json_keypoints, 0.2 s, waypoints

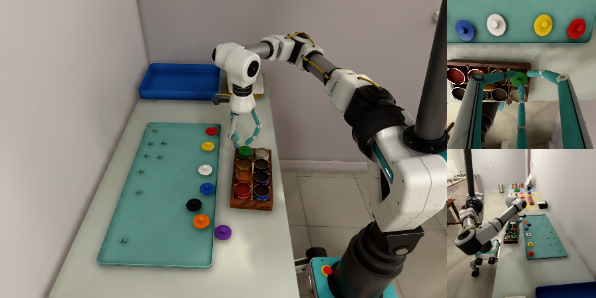R 446 -287 91, -1 -3 -100, -50 -86 3, 30, tips 0 -22 200, 19 11 199, -19 11 200. Base. Camera 482 488 753, 2 -74 -67, -100 -3 0
{"arm": {"points": [447.3, -284.3, 210.6, 458.4, -265.7, 89.9, 433.0, -309.2, 91.4], "thumb": [0.0, -21.5, 199.7], "index": [18.6, 10.8, 199.2], "middle": [-18.8, 11.1, 199.6]}, "base": [0.0, 0.0, 0.000]}

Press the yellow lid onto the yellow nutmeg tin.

{"arm": {"points": [500.5, -311.6, 221.2, 512.5, -291.7, 100.8, 486.9, -335.5, 101.7], "thumb": [0.0, -21.0, 199.6], "index": [19.0, 10.9, 199.3], "middle": [-18.3, 10.7, 198.8]}, "base": [-0.1, 0.0, 0.000]}
